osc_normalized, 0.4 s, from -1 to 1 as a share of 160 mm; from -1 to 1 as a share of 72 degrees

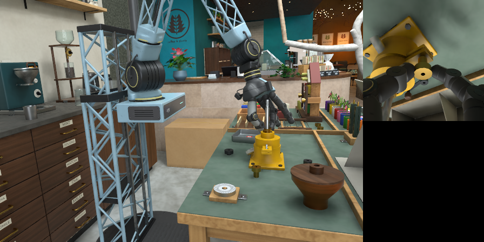R 568 -125 106, 27 -17 -95, 63 77 4, 21, tips 0 -24 175, 30 99 175, 0 20 177, -30 100 174. Camera 544 -1109 349, -28 94 -21, 96 27 -6

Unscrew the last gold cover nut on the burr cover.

[0.002, 0.000, 0.000, -0.001, 0.001, 0.059, 0.92, 0.000, 0.000, 0.000, 0.000, -0.006, 0.004, 0.000, 0.000, 0.000, 0.000, -0.039, 0.020]
